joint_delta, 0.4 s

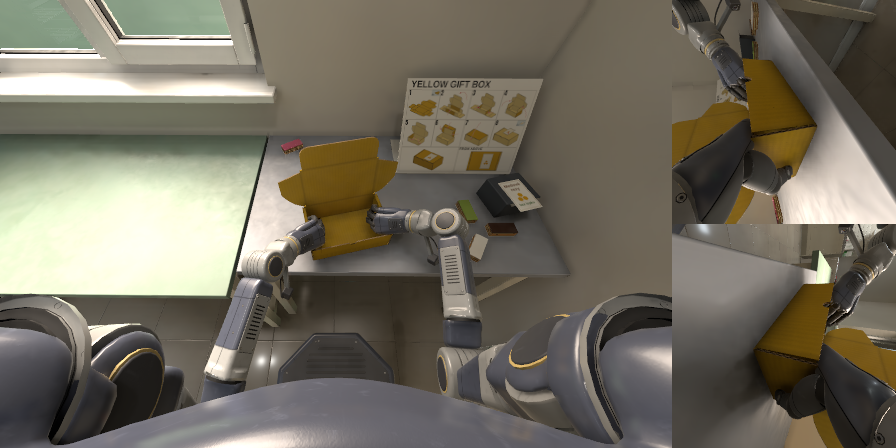R joints 51 9 -46 91 55 -70 -131, 506 -137 26, 75 10 -65, -20 98 -8, 6, tips 13 37 123, 21 58 124, 4 57 125, -13 57 121, -27 57 109. L joints 3 -13 -15 107 21 -41 -91, 454 82 27, 72 20 -66, -26 97 1, 4, tips 12 -38 123, 21 -56 124, 4 -57 124, -13 -57 121, -27 -57 109. Torso joints 578. Base. Head 0 58. Camera 95 0 645, 53 0 -85, 0 -100 0

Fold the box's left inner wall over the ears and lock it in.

R509489506480527510439495t503509497i499498499m500497499r500499500l500500500 L492492512480531537450496t505475489i499511495m500507497r500504498l500502500 T499 B500500500
